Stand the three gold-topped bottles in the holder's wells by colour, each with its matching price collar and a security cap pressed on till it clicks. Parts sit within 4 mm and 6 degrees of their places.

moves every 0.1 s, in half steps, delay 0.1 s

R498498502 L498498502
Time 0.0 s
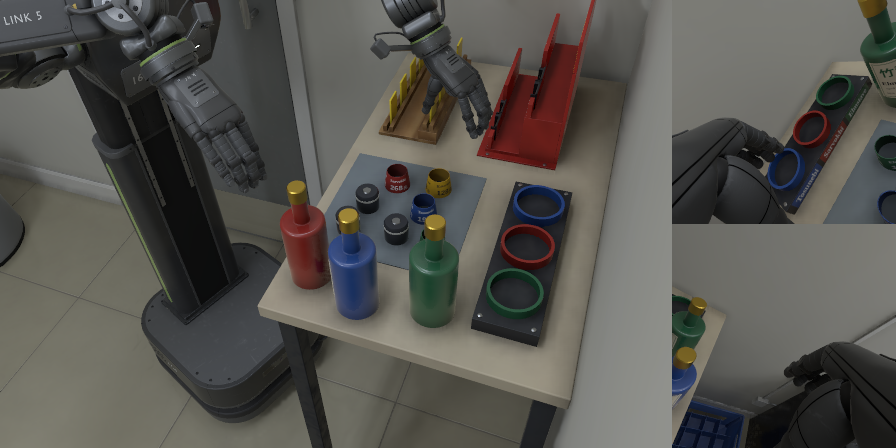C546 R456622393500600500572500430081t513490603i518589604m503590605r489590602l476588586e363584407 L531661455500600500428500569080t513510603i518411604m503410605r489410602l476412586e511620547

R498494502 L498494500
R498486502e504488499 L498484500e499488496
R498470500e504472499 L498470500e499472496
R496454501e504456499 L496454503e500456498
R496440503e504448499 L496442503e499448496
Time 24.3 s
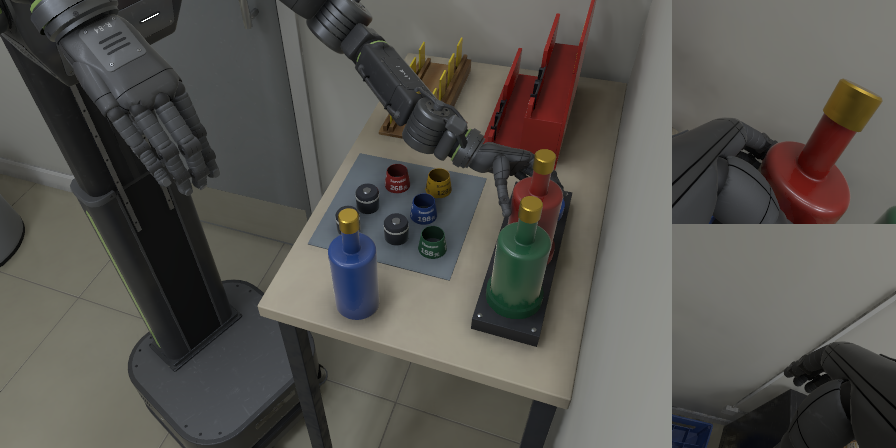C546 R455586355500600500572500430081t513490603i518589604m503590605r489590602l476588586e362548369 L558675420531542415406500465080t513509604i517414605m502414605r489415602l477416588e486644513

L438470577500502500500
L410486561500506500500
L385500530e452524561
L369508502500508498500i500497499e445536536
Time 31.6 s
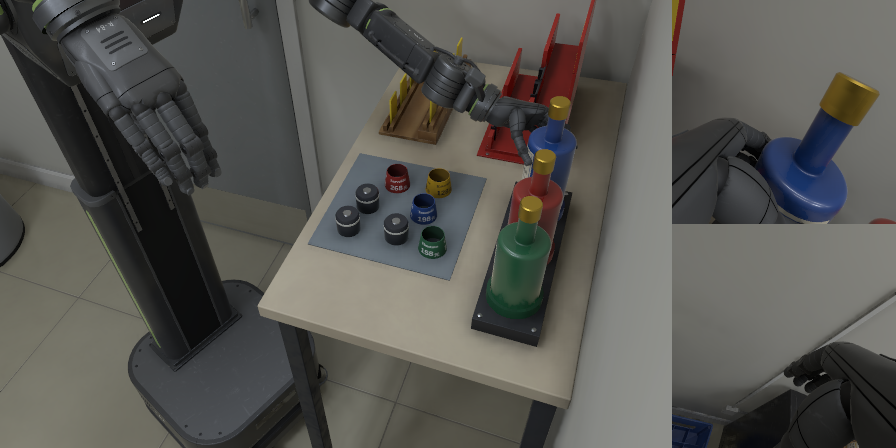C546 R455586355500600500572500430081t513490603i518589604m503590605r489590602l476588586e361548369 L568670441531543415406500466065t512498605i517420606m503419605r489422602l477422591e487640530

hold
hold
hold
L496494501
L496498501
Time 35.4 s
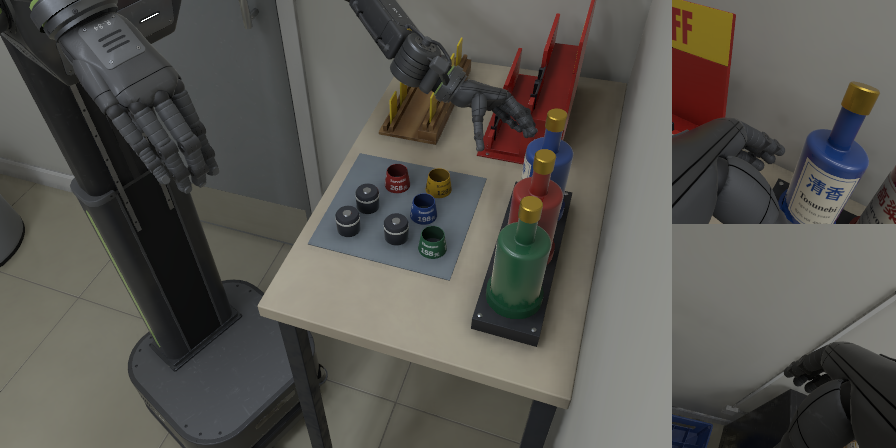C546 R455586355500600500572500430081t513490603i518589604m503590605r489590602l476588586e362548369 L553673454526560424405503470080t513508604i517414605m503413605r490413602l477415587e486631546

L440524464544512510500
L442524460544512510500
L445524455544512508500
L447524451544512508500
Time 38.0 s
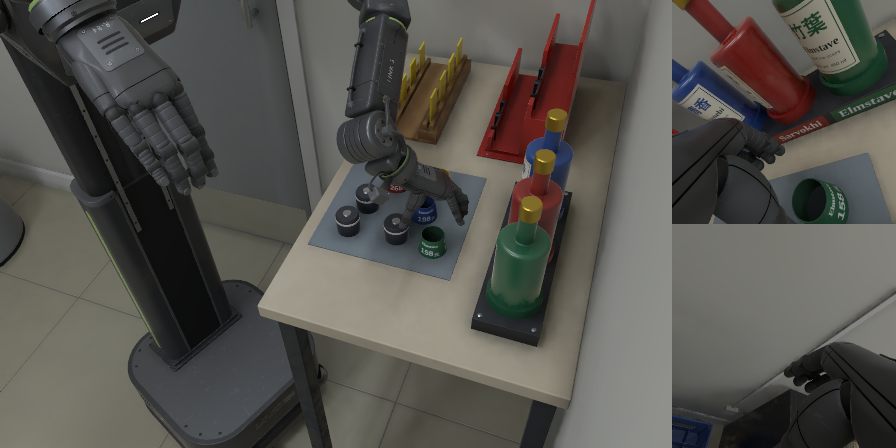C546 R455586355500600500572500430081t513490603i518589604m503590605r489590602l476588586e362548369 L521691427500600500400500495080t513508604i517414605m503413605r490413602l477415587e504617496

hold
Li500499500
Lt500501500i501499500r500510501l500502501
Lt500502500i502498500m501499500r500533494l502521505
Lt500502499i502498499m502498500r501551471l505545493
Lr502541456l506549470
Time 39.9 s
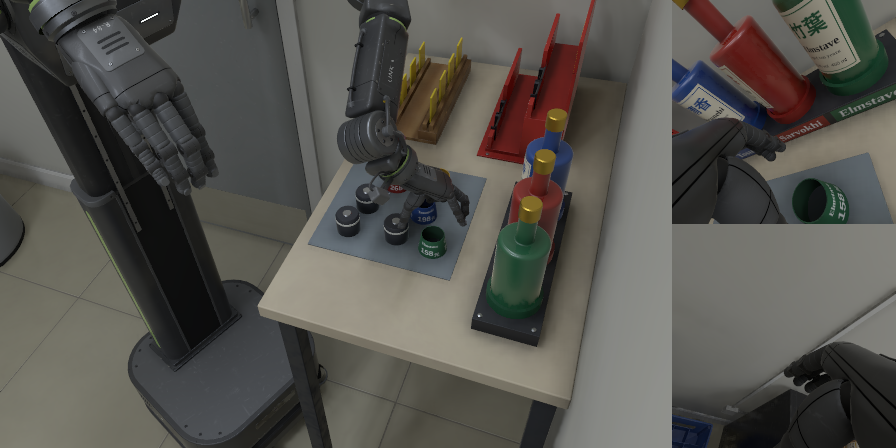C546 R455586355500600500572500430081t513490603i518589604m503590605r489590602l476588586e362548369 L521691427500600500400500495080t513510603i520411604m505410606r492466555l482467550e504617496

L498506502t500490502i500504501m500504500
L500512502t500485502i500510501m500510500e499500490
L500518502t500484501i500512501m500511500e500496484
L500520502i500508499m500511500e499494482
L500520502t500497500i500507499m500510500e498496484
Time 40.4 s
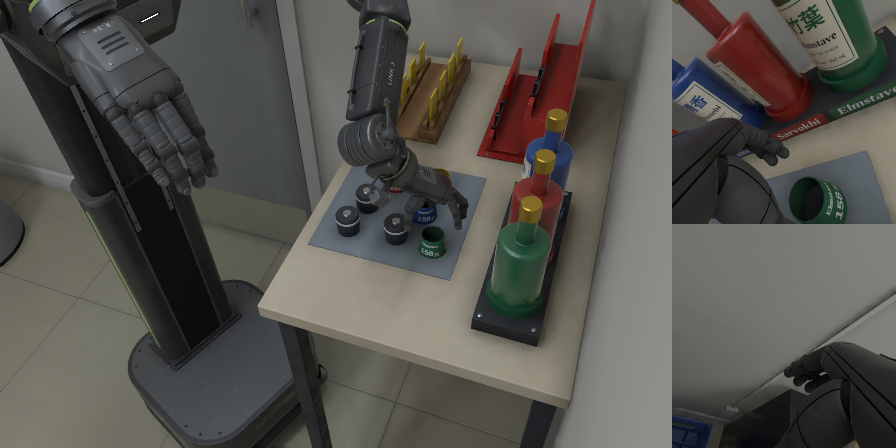C546 R455586355500600500572500430081t513490603i518589604m503590605r489590602l476588586e362548369 L522693427500600500400500495064t513497605i520421606m505419606r492466555l482467550e503617495

L498522502t500499500i500503500m500505500e496500484
L498522502t500498500i500499500m500500499e496500484
L498522502t500490499i500501500m500500499r500500499l500500499e496502484
L498520502t500499500m500503500r500500501l501500500e496504486
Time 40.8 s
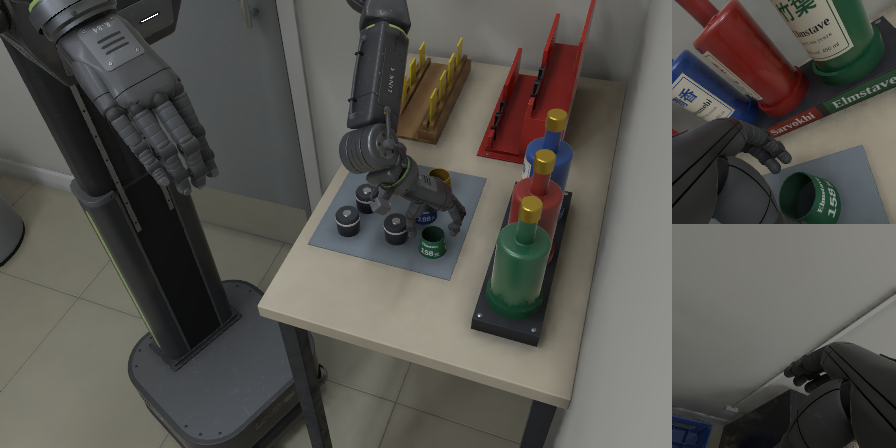C546 R455586355500600500572500430081t513490603i518589604m503590605r489590602l476588586e362548369 L522697427500600500400500495054t513493605i520426606m505427605r492466555l482467550e503616493

L498516502t500496500i500504500m500505500r500500501
L498510502t500496500i500505500m500505500
Lt500496500i500505500m500505500
Lt500496500i500505500m500505500
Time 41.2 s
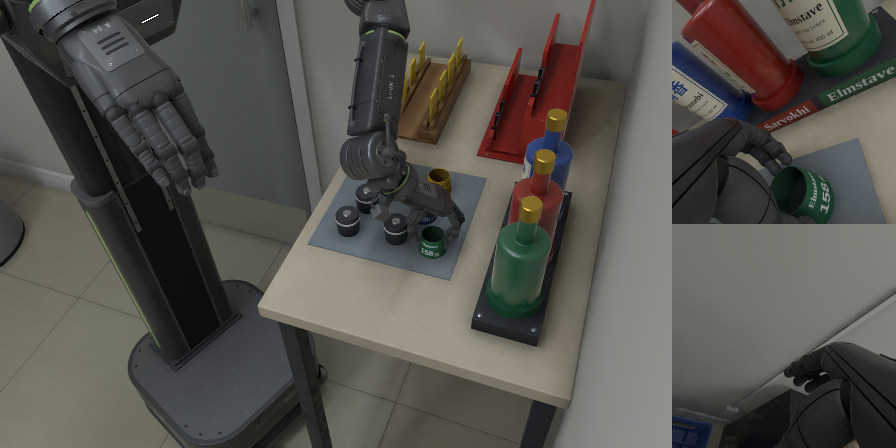C546 R455586355500600500572500430081t513490603i518589604m503590605r489590602l476588586e362548369 L522700427500600500400500495044t513487605i520430605m505431605r492466556l483467550e503617492

Lt500497500i500505500m500505500
Lt500497500i500505500m500505500
Lt500501500i500505500m500499500
Lt500496500i500501500m500501500r500500499
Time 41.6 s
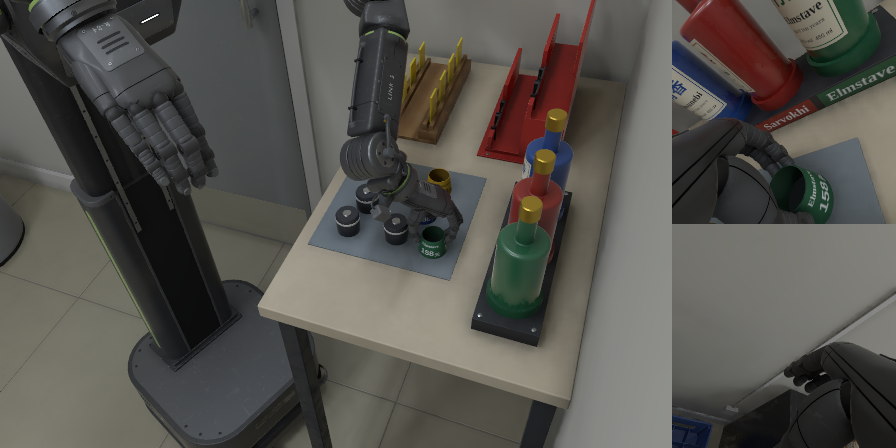C546 R455586355500600500572500430081t513490603i518589604m503590605r489590602l476588586e362548369 L522700427500600500400500495037t513485605i520436606m505436605r492466556l483467550e503617492

L498496500500502500500t500491498i500502499m500503499r500500498l500500498
L498486500500504500500t501488498i499503499m500505499r500500497
L500470500500506500500t501492498m500503499l500500498
L502438500500512500500t501492499i499505500m500505499r500500498l500500498e517464518
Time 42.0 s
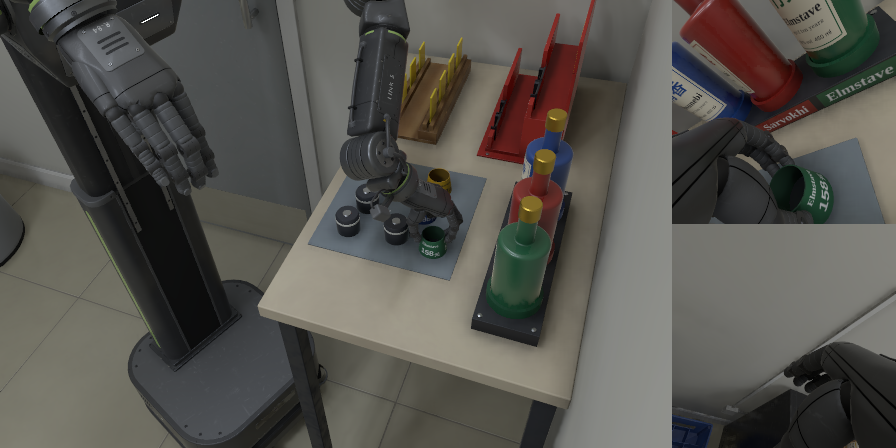C546 R455586355500600500572500430081t513490603i518589604m503590605r489590602l476588586e362548369 L522700427500600500400500496035t513483604i520435605m505435605r492466554l482467549e503617492

L504408497500520500500i500506500r500500498e527430516
L510386488500526500500t500492499r500500498l501500498e527418518
L521374477500528500500t500490498m500505499r500500498e522418515
L529372464500530500500t500489498r500500498l500499498e516426510
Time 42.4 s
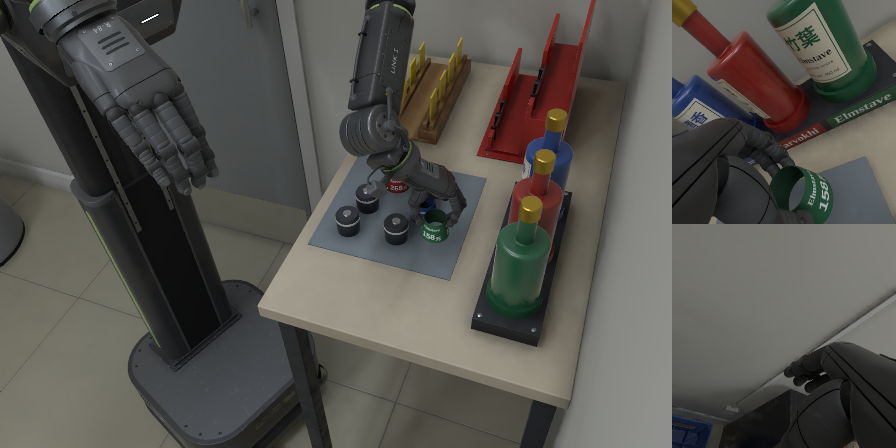C546 R455586355500600500572500430081t513490603i518589604m503590605r489590602l476588586e362548369 L523687426500600500400500506034t513484604i520436606m505437605r492466552l482467547e507607495

L536372456500530500500t501488498i499506499m500505499r500500498l500500498e511434505
L540374452500530500500t501487498i499507499m500506499r500500498l500500498e506440499
L543376449500530500500t501488498r500499498l500499498e503442493
L547380445500532500500l500499499e500446484
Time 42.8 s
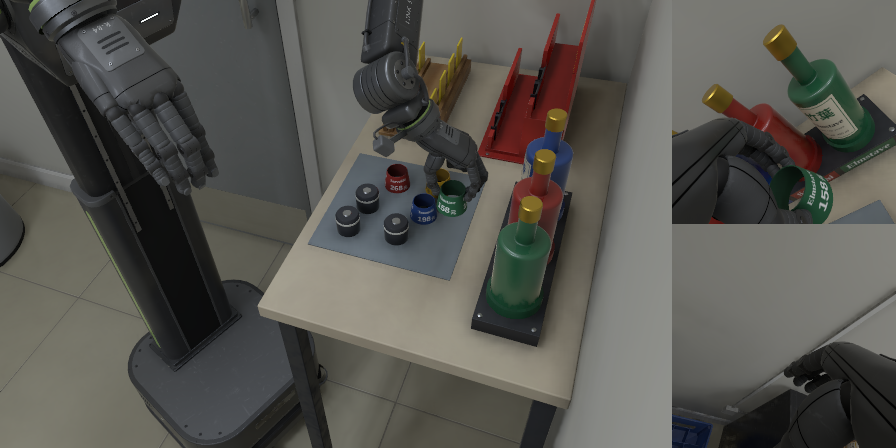C546 R455586355500600500572500430081t513490603i518589604m503590605r489590602l476588586e362548369 L529665419500600500403500523033t513483604i520436606m505437605r492467549l482467544e509595497

Re504502501 L548384441500534500500e496452474
L555390434500536500500e492468461
L560404427500538498500r500499499l500499499
L566436422500538498500
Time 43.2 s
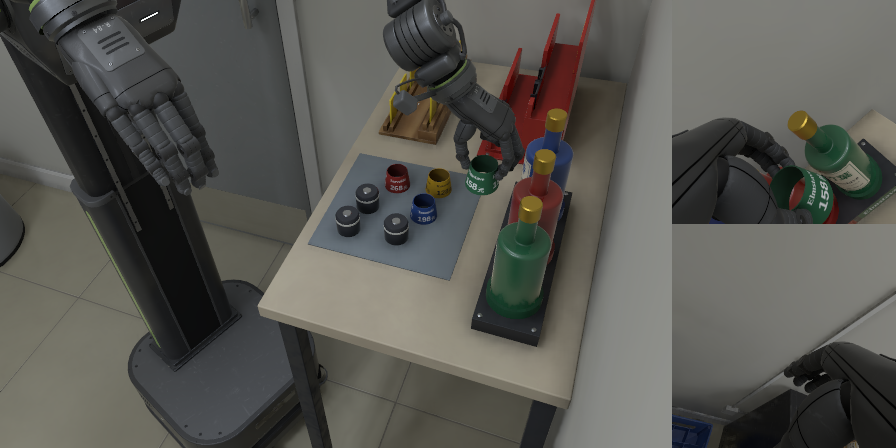C546 R455586355500600500572500430081t513490603i518589604m503590605r489590602l476588586e361547369 L537645409499600501409499542033t513483604i520437606m505437605r492466548l482466543e509587494

L564472422498534498500
L547506445498522498500
L526524470498512498500
L509524491
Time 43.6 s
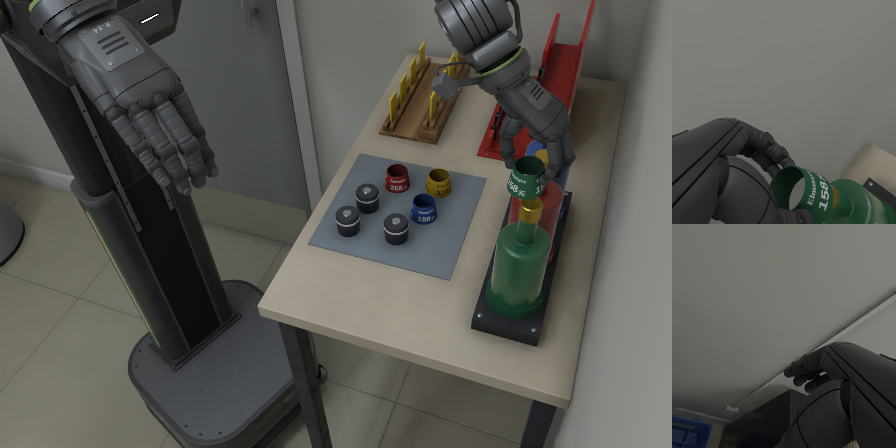C546 R455586354500600500572500430081t513490603i518589604m503590605r489590602l476588586e361548369 L549638395499600501420499560033t513483604i520437606m505437605r492465547l482465542e505588480

hold
hold
hold
hold
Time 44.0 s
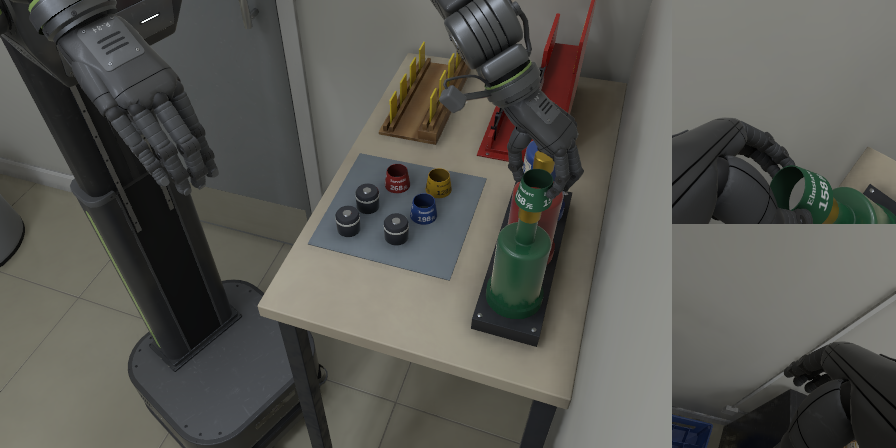C546 R455586355500600500572500430081t513490603i518589604m503590605r489590602l476588586e361548369 L549641394500600500421500561033t513483604i520437606m505437605r492465547l482465542e504589480

hold
L496510503
L497522507
L497544507
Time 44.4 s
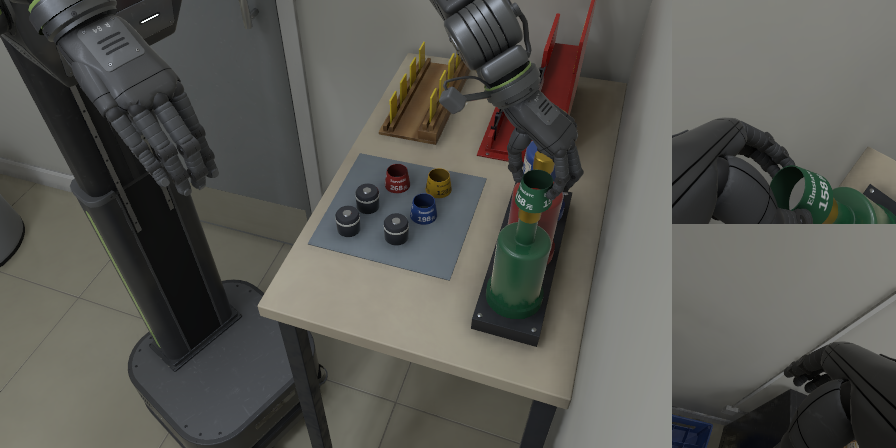C546 R455586355500600500572500430081t513490603i518589604m503590605r489590602l476588586e361548369 L549641394500600500421500561033t513483604i520437606m505437605r492465547l482465542e504589480

L497562507
L496574503
L496576503e489536481
L498562502
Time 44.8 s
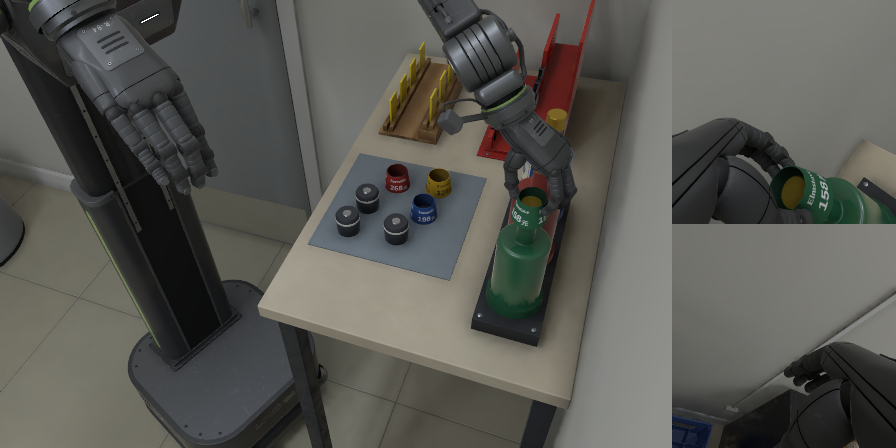C546 R455586355500600500572500430081t513490603i518589604m503590605r489590602l476588586e361548369 L549651395500600500421500561033t513483604i520437606m505437605r492465547l482465542e504594479

L496544503t501491498i499505499m500505499r499499500
L496524503t500497500i500502500m500502500r500499500
L496512503t500501500i500499500m500499500r500501500
Lt500501500i500498500m500498500r500501500
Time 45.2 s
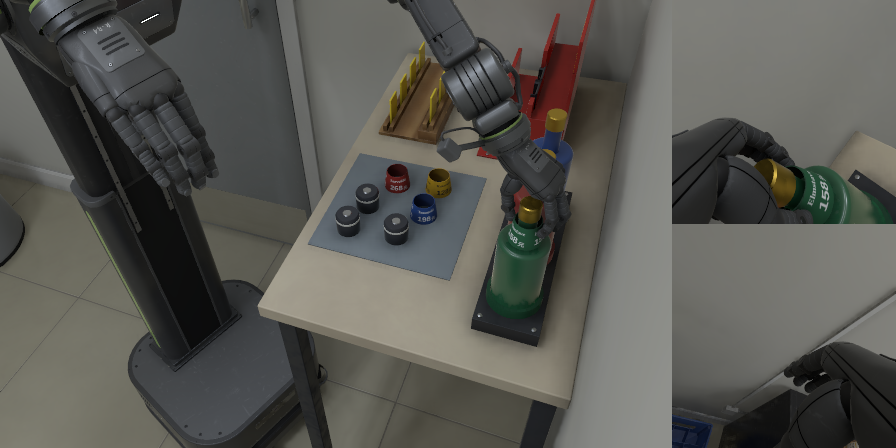C546 R455586355500600500572500430081t513490603i518589604m503590605r489590602l476588586e361547369 L549660394500600500421500561034t513484605i520437606m505437605r492464547l482465542e503598478

Lt500501500i500498500m500498500
Lt500502500i500497500m500497500
Lt500506500i500495500m500495500r500500501l500501501
Lm500495500r500501503l500501503
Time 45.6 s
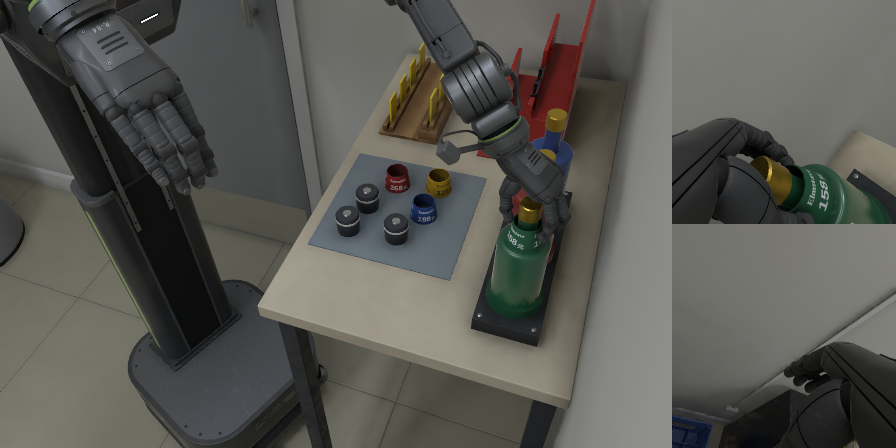C546 R455586355500600500572500430081t513490603i518589604m503590605r489590602l476588586e361547369 L549661394500600500421500561040t513486605i520433606m505434605r492465547l482465542e502599478

L499498504i500498500m500498500l501502504
Lr500501506l501501504
Ll500501502
L497498505l500500501
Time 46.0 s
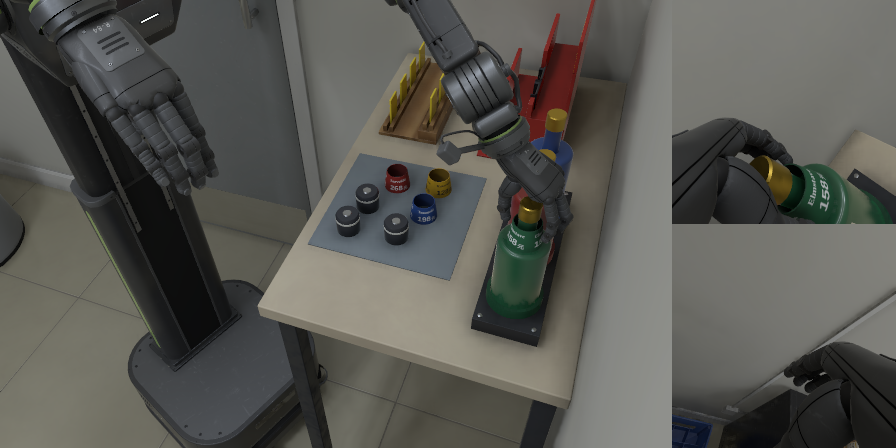C546 R455586355500600500572500430081t513490603i518589604m503590605r489590602l476588586e361547369 L549661395500600500421500561048t513491605i520430606m505430605r492467552l482467547e503599478

L497498507r500500502l500500501
hold
Ll500500501
Ll500500501
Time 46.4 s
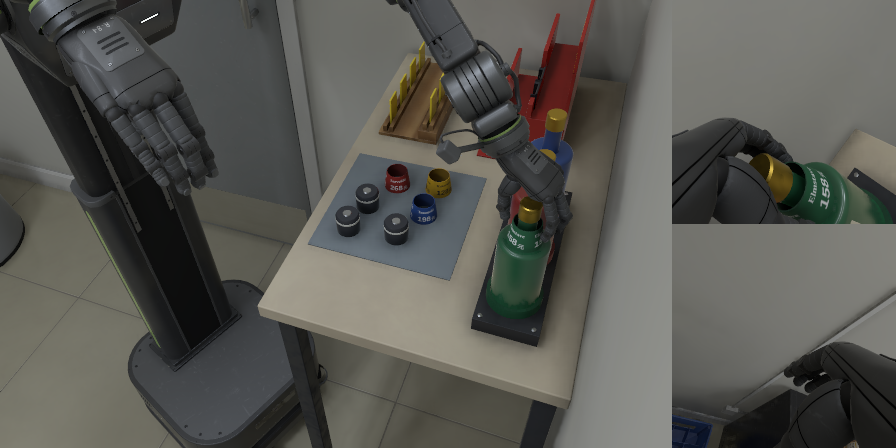C546 R455586355500600500572500430081t513490603i518589604m503590605r489590602l476588586e361547369 L549661395500600500421500561048t513491605i520430606m505431605r492467555l482467549e503599478

Ll500500501
Ll500500501
L498492502t500502500i500498500m500498500l500500501
L498480502
L498456502
L496428503
L497402508
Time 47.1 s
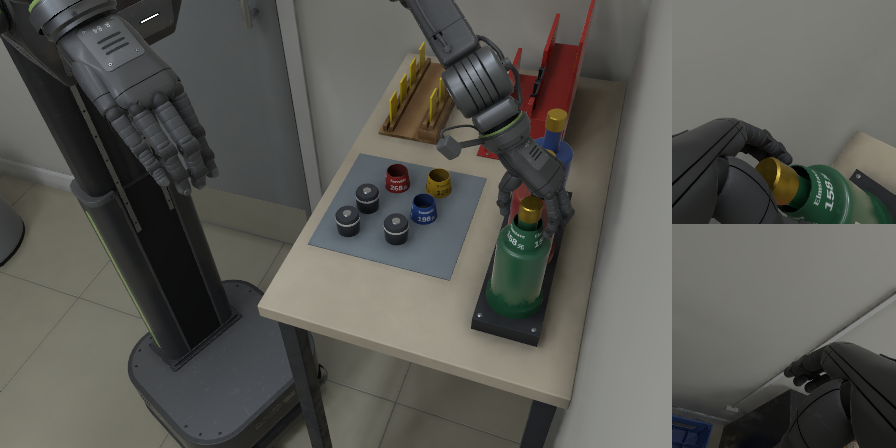C546 R455586355500600500572500430081t513490603i518589604m503590605r489590602l476588586e361547369 L549658395500600500421500561051t513493605i520429606m505429605r492467555l482467549e503597479

Re504502499 L499386522e514442524
L497392547
L485418577
L470458601
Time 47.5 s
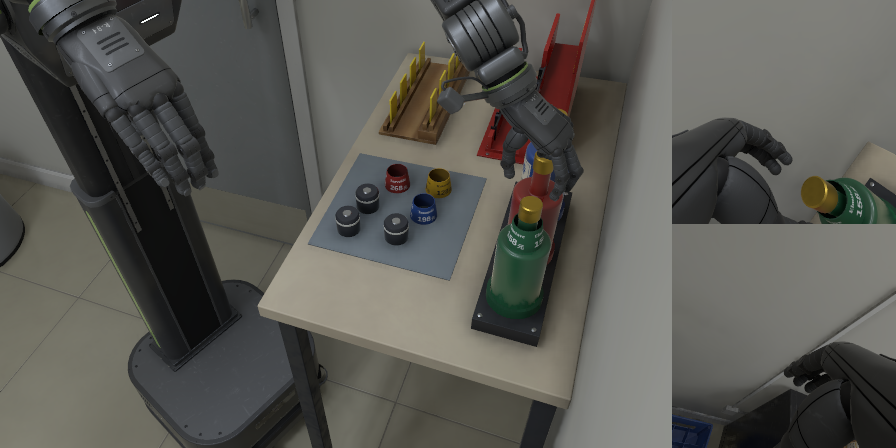C546 R455586354500600500572500430081t513490603i518589604m503590605r489590602l476588586e361547369 L549641398500600500421501561051t513493605i520428606m505429605r492467555l482467549e506588484

L458500613
L450534614
L445558609e506518602
L442572601e501522593
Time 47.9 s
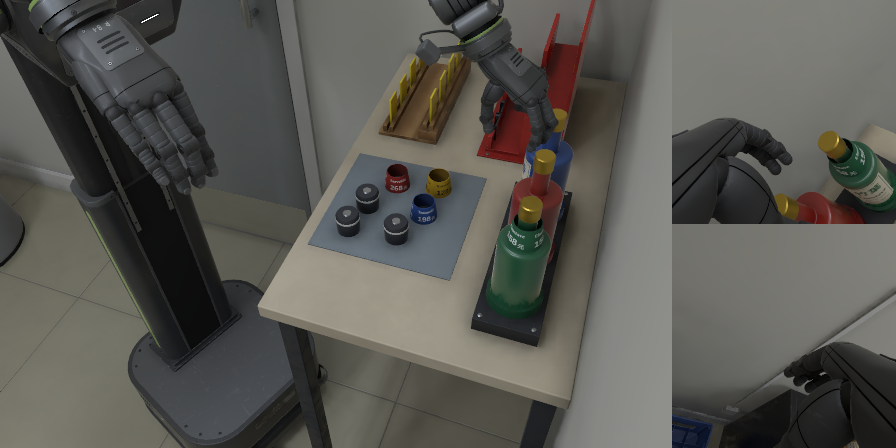C546 R455586355500600500572500430081t513490603i518589604m503590605r489590602l476588586e361548369 L543639417501600499421501561051t513493605i520428606m505429605r492467555l482467549e510587509

L441580593e495522581
L440586589
L440590587
L442590587
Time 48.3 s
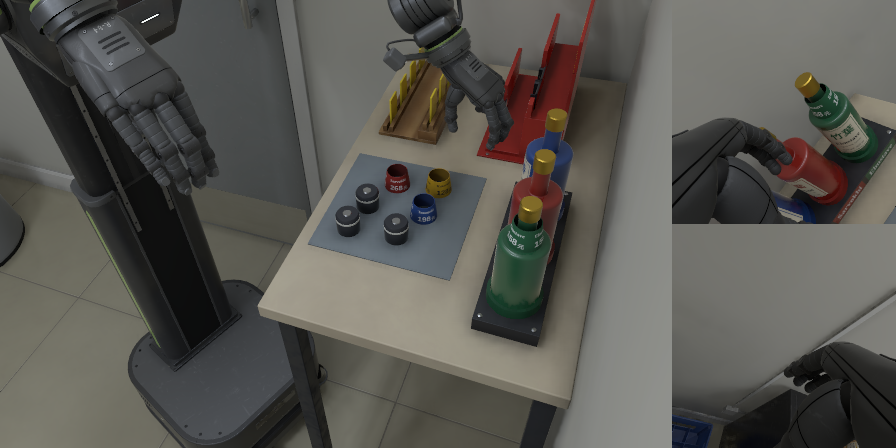C546 R455586355500600500572500430081t513490603i518589604m503590605r489590602l476588586e362548369 L534650431501600500420501561051t513493605i520428606m505429605r492467555l482467549e510590520

L442590587
L443588585
L441588583
L441588583
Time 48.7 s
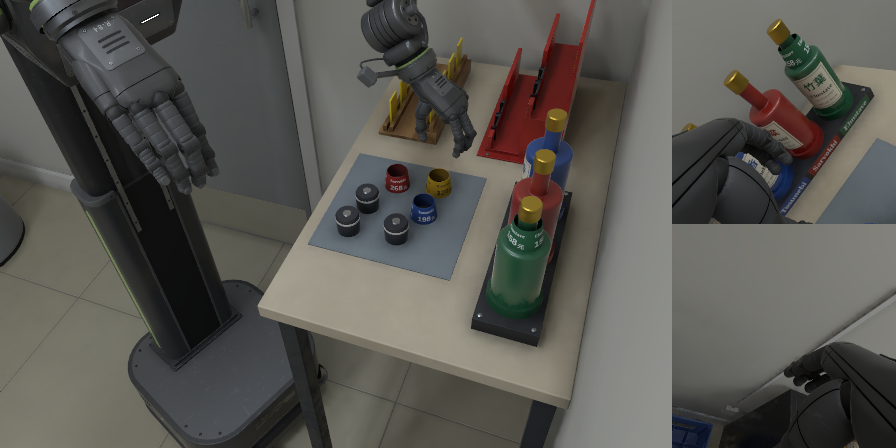C546 R455586355500600500572500430081t513490603i518589604m503590605r489590602l476588586e362548369 L524668448501600500421501561051t513493605i520428606m505429605r492467555l482467549e506597535

L443588583
L445584581
L448578576e482518531
L456564563
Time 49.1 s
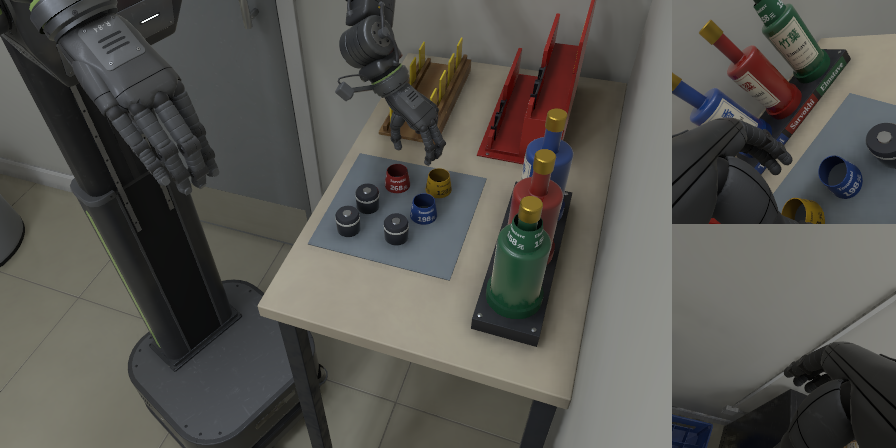C546 R455586355500600500572500430081t513490603i518589604m503590605r489590602l476588586e362548369 L516681460500600500421500561051t513493605i520428606m505429605r492467555l482467549e503601541

L468548545
L480530529
L488514514
hold
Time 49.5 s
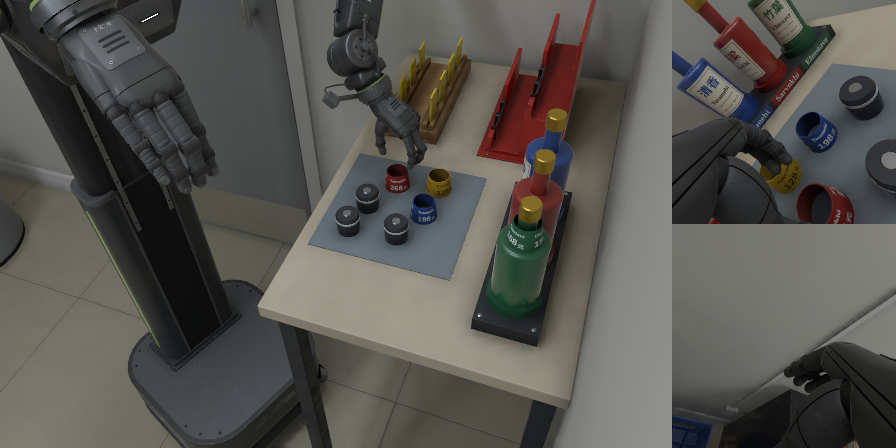C546 R455586355500600500572500430081t513490603i518589604m503590605r489590602l476588586e362548369 L510690469500600500421500561051t513493605i520428606m505429605r492467555l482467549e501603544

hold
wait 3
L498500498
L499500496
hold
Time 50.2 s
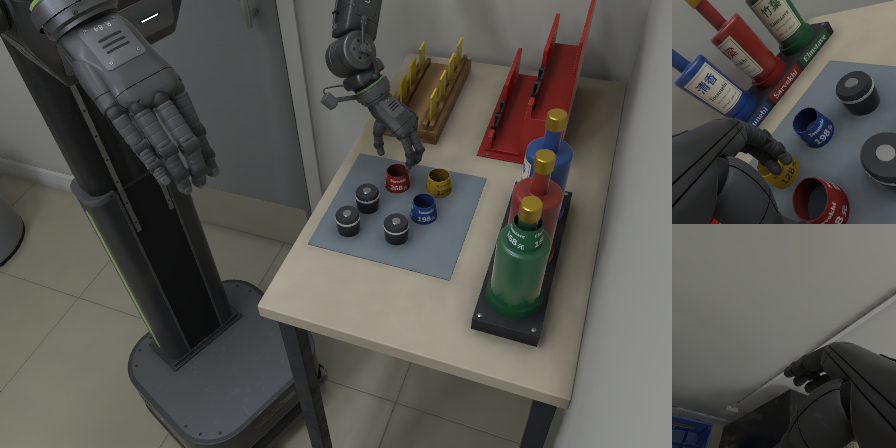C546 R455586355500600500572500430081t513490603i518589604m503590605r489590602l476588586e362548369 L509691469500600500421500561051t513493605i520428606m505429605r492467555l482467549e501603545

hold
hold
hold
L496506503
L496516503
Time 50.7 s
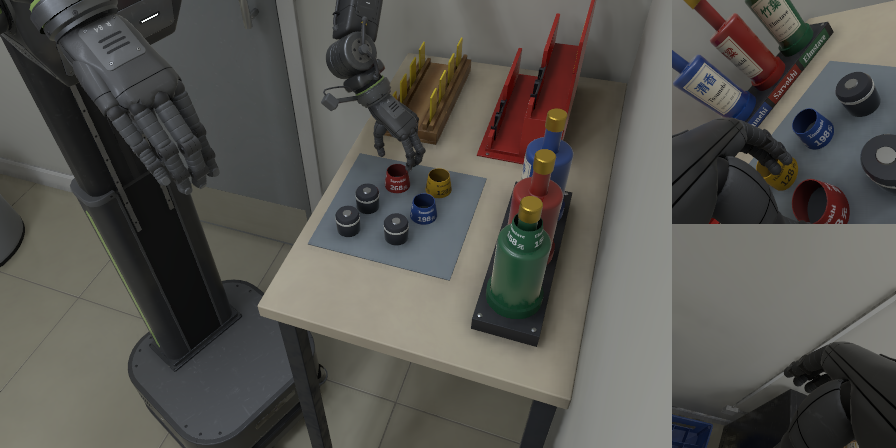C546 R455586355500600500572500430081t513490603i518589604m503590605r489590602l476588586e362548369 L509691469500600500421500561051t513493605i520428606m505429605r492467555l482467549e501603544

L498532502
L498542500t500498500i500501500m500503500
L498542500t500495500i500504500m500505500
L498532500m500505500
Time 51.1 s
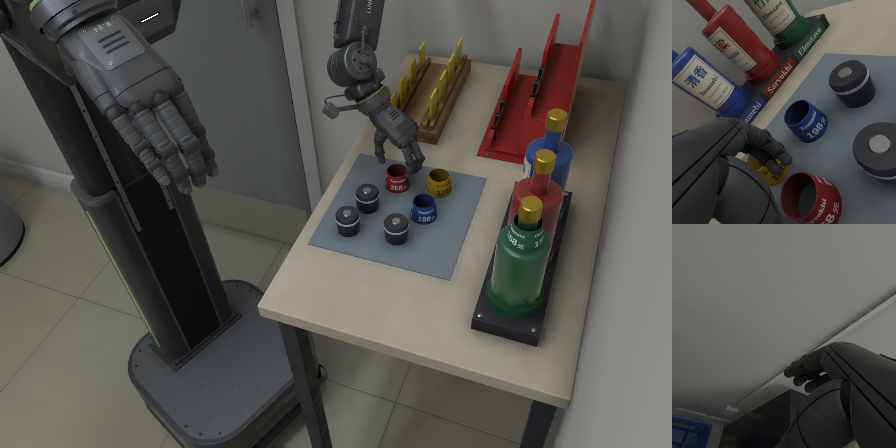C546 R455586355500600500572500430081t513490603i518589604m503590605r489590602l476588586e362548369 L509697469500600500421500561050t513492605i520429606m505430605r492467555l482467549e501605542

L498518500t500496500i500504500m500505500
Lt500496500i500505500m500505500
Lt500496500i500506500m500505500
Lt500496500i500506500m500505500
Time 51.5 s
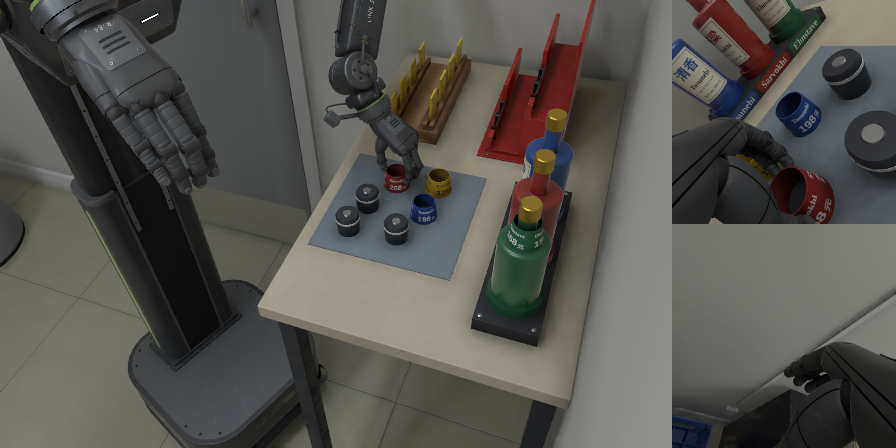C546 R455586355500600500572500430081t513490603i518589604m503590605r489590602l476588586e362548369 L509700469500600500421500561039t513487605i520435606m505436606r492467555l482467549e501608541

Lt500501500i500507500m500500499
L496498501t500496499i500502499m500502499
L496488501t501490499i499503499m500503499r500499499l501500499
L498472500t501487498i499503499m500505499r500500497l501500498
